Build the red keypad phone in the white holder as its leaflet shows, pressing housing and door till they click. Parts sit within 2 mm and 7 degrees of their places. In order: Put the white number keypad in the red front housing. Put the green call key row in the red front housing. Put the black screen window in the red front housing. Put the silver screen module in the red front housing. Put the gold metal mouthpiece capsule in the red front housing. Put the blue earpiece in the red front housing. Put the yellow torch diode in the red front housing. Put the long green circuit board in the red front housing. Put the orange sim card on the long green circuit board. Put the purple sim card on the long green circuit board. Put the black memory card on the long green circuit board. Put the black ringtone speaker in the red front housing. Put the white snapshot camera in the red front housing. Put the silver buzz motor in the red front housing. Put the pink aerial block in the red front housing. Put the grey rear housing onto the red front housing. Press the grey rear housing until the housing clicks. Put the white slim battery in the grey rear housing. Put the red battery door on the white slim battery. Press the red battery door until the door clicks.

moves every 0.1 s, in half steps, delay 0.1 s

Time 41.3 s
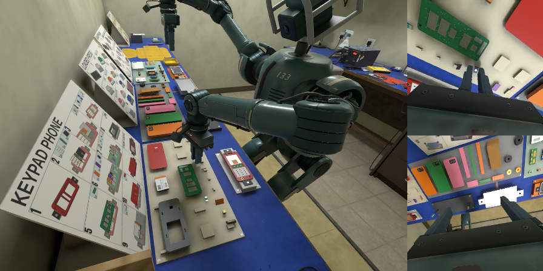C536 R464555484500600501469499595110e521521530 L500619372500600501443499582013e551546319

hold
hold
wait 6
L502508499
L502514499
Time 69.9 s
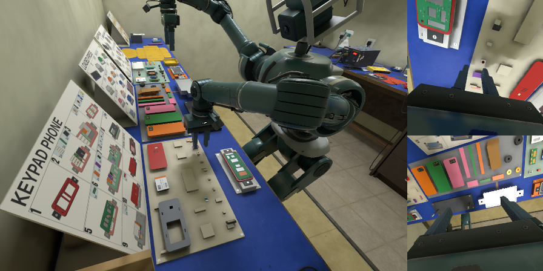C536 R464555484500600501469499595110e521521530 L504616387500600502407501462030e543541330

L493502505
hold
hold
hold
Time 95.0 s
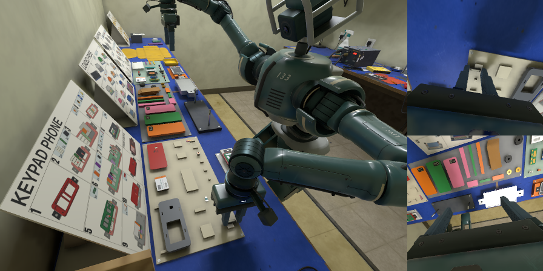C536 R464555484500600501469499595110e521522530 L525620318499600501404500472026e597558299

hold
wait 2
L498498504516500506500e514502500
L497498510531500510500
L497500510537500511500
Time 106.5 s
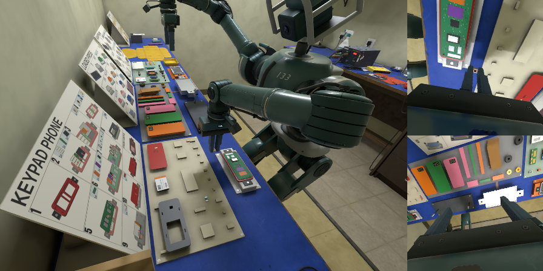C536 R464555484500600501469499595110e521522530 L518613379499600502405500468010e556541318

L572502488
L555508491
L528514495
L509516499
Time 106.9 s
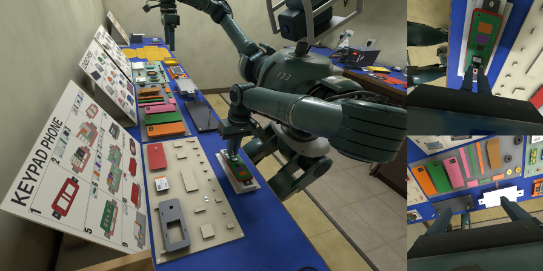C536 R464555484500600501469499595110e521522530 L532614376499600502405500468010e565542311

L501512502
hold
hold
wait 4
L500500500500500500505
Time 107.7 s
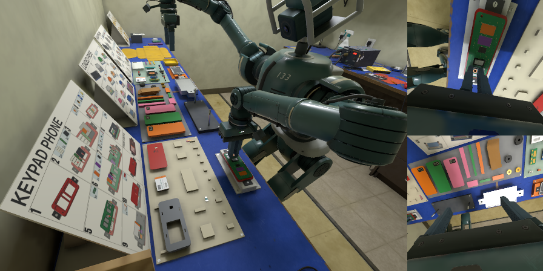C536 R464555484500600501469499595110e521522530 L532615376500600501405500468010e565543311

hold
hold
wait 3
L500490500
L499482496
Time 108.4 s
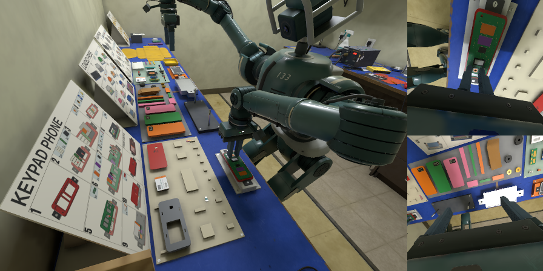C536 R464555484500600501469499595110e521522530 L532615376500600501405500468015e565543311

L489484478500502500500e520492493
L480492458500504500497
L471498438500506500500
L464502425500506500500
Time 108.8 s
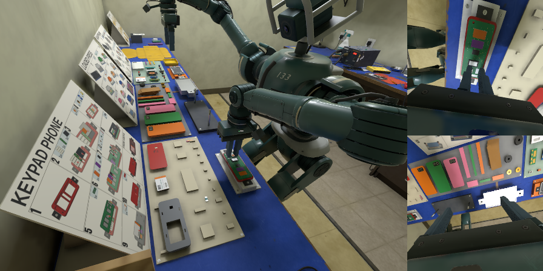C536 R464555484500600501469499595110e521521530 L530612372500600502405500469014e569542309

L461504417500506500500
L461508417500506500500
L461516417498508501500
L462524419498508501500
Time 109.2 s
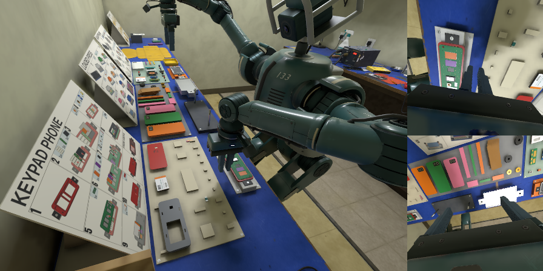C536 R464555484500600501469499595110e521521530 L521613355500600502403500474012e577547305

L468522430
L476518448500504500500e503506498
L486510473
hold
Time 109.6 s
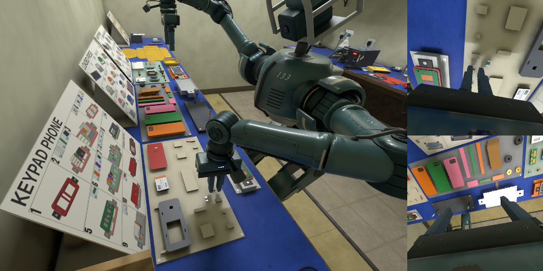C536 R464555484500600501469499595110e521521530 L514618340500600502402500478012e579551303

L500500500
hold
hold
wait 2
L500470500500500500540
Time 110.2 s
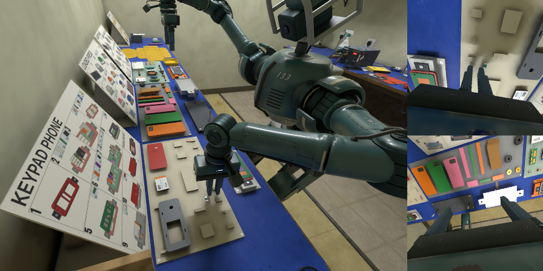C536 R464555484500600501469499595110e521521530 L514618339499600502402500479012e579551303

L500438500500500500540
L500426500500500500540
L500434500500500500540
L500460500500500500540
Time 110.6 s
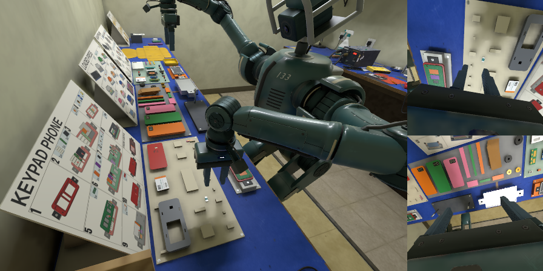C536 R464555484500600501469499595110e521521530 L514606339499600502402499479037e580548304

L500486500499500498533
hold
L500500500500500500500
hold
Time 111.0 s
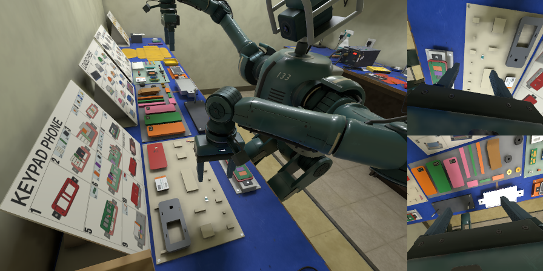C536 R464555484500600501469499595110e521521530 L514603339500600501402500479073e580546304

hold
hold
L495516496500498500460
L489532491500496500460
L485550486500496500460e488510501
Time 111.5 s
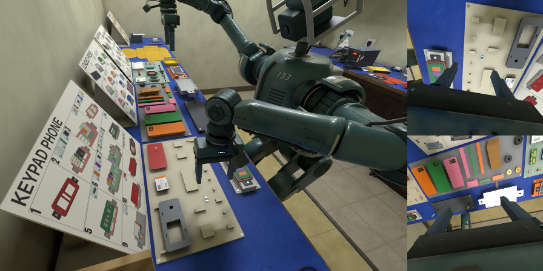C536 R464555484500600501469499595110e521521530 L513605338499600501403500478071e580547304

L484560484500496500460e486514500
L485556486500496500460e487514499
L488544489500498500465
L494524495
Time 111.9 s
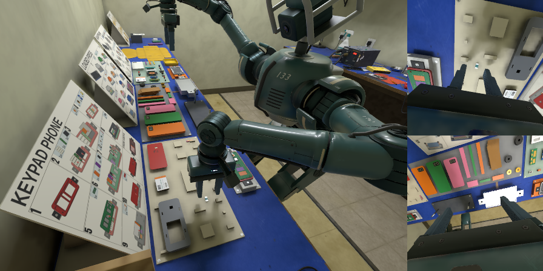C536 R464555484500600501469499595110e521521530 L510615335500600502403500475039e577550304

hold
L500500500
hold
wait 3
L500508500
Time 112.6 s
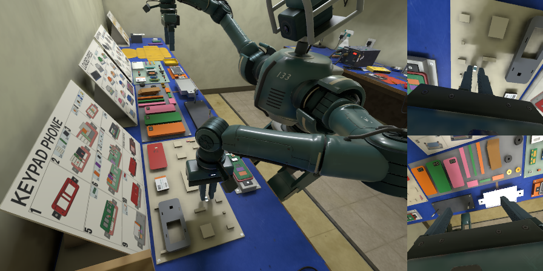C536 R464555484500600501469499595110e521521530 L509618335500600502403500475013e576551304

L500516500
L500516500500498500500
L500510500
hold
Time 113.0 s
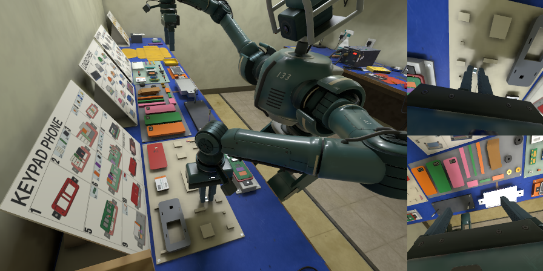C536 R464555484500600501469499595110e521521530 L509621335499600502403500474013e576552304

L500502500
L500500500500500500497
L500500500500500500496
hold
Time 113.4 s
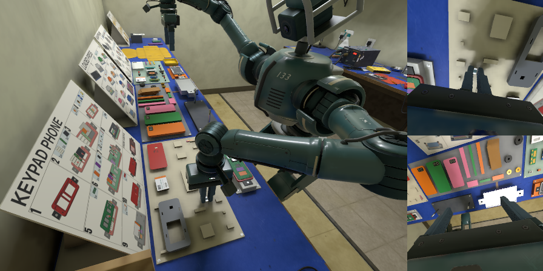C536 R464555484500600501469499595110e521521530 L509621335499600501403500474009e576552304

L500500500500500500497
hold
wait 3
L500488500
L501476504
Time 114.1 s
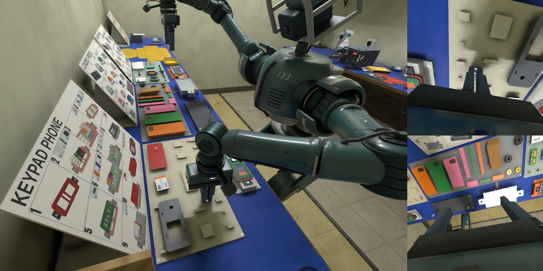C536 R464555484500600501469499595110e521521530 L509621335499600501403500474006e576552304

L509474520
L520478542500498500500
L530480567
L536480582500496500500
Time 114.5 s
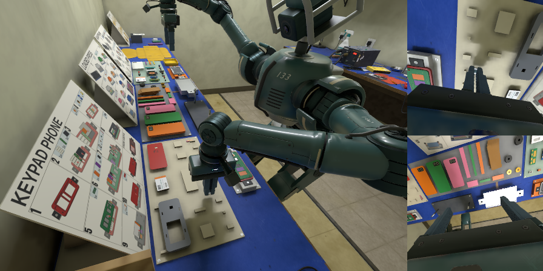C536 R464555484500600501469499595110e521521530 L511617339499600501404500474006e577550304

L540482587500496500500e486474512
L541486589500496500500
L541492589500496500500
L540496587502496499500
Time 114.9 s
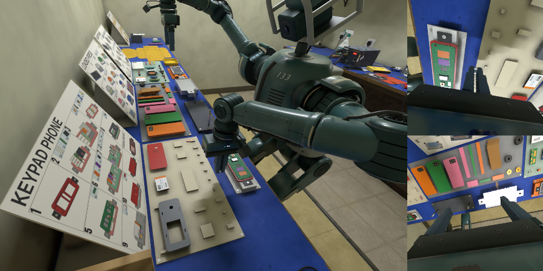C536 R464555484500600501469499595110e521522530 L520613358499600501404499471006e573545306

L534500572502496499500
L526506555
L514512530
L503514510
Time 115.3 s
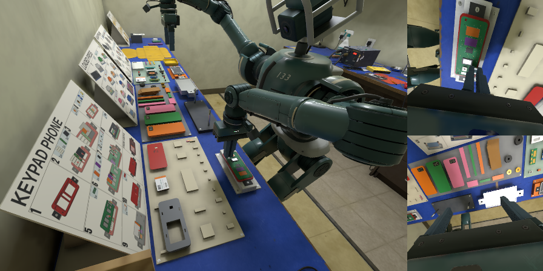C536 R464555484500600501469499595110e521522530 L527612372499600501405500469006e566542311

L498510501
hold
hold
hold
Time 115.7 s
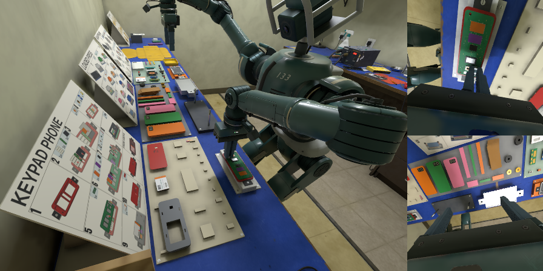C536 R464555484500600501469499595110e521522530 L528615375500600502405500469006e565543311

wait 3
L502500499500500500507
hold
L500500500
hold
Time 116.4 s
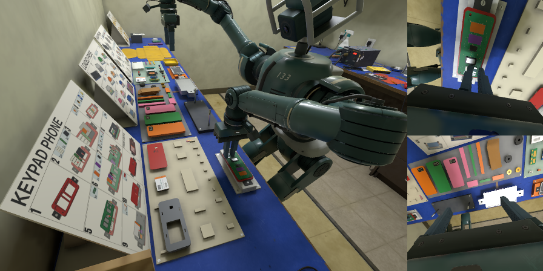C536 R464555484500600501469499595110e521522530 L528615375500600502405500469013e565543311

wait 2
L482492515
L459486532500498500500e457480533
L440490547
L428498558500496500521
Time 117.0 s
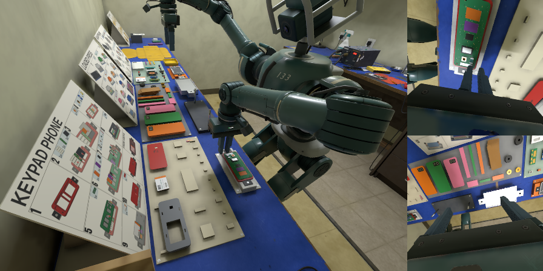C536 R464555484500600501469499595110e521522530 L522613379500600501405500468013e560541315

L422508563
L421514561501496502500
L421518561
L425518560501498502500
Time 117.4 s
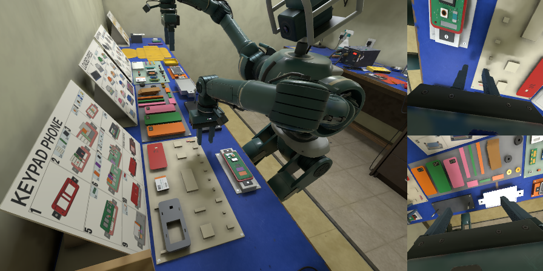C536 R464555484500600501469499595110e521522530 L508614391500600501406501466032e544541328

L435518551501498502500e454512560
L451516537
L472510520500498503500
hold
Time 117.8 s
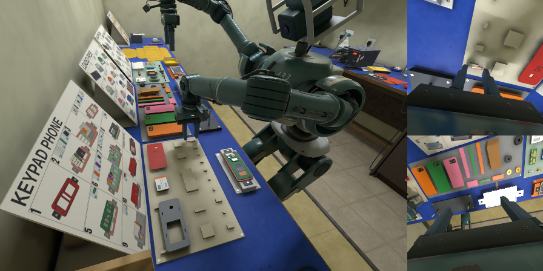C536 R464555484500600501469499595110e521521530 L493618402500600502407500464034e534544341

hold
hold
hold
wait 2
L498508501
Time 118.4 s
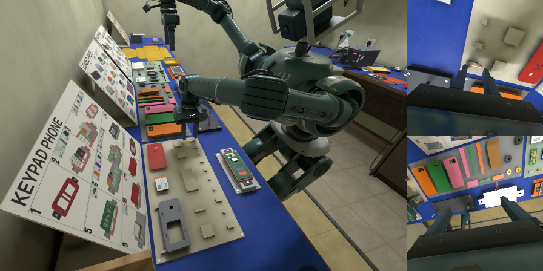C536 R464555484500600501469499595110e521521530 L493618403499600501407500464034e533544342

L498514501
L500514500
L500510500
hold
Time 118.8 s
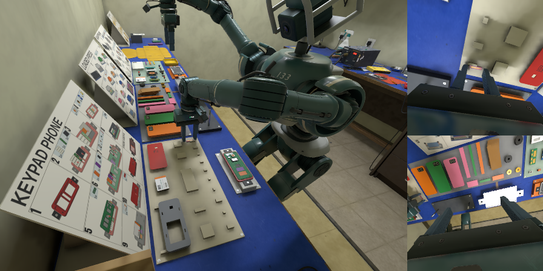C536 R464555484500600501469499595110e521521530 L492621403499600501407500464034e533546342

L500502500
L500500500500500500497
hold
L500500500500500500497
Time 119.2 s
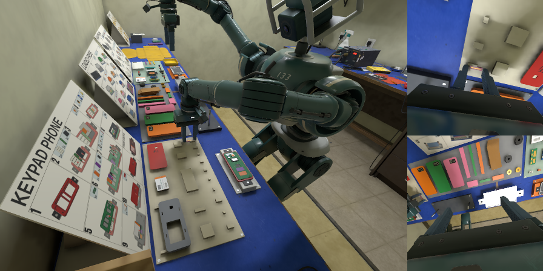C536 R464555484500600501469499595110e521521530 L492621403499600501407500464031e533546343

hold
L500500500500500500497
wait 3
L500488500
L503476498
